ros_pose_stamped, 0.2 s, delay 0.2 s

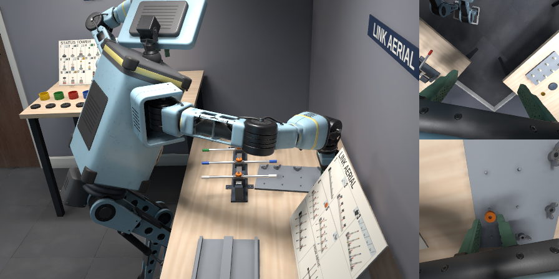R 556 -478 802, 0 0 -100, 50 87 0, 30. L 289 356 1136, 0 0 -100, 0 100 0, 110. Base. Camera -296 -1437 1628, 36 81 -46, 90 -43 -7
right_pose: {position: {x: 0.5559, y: -0.4778, z: 0.8019}, orientation: {x: 0.259, y: 0.966, z: -0.001, w: 0.001}}
right_gripper: {position: 0.0299}
left_pose: {position: {x: 0.2894, y: 0.3559, z: 1.1362}, orientation: {x: 0.000, y: 1.000, z: 0.000, w: 0.000}}
left_gripper: {position: 0.1100}
base: {forward: 0.0000, left: 0.0000, turn_left: 0.000}

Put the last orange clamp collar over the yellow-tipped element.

right_pose: {position: {x: 0.5560, y: -0.4754, z: 0.7915}, orientation: {x: 0.258, y: 0.966, z: -0.001, w: 0.002}}
left_pose: {position: {x: 0.2895, y: 0.3558, z: 1.1362}, orientation: {x: 0.000, y: 1.000, z: 0.000, w: 0.000}}
base: {forward: -0.0002, left: 0.0000, turn_left: 0.000}
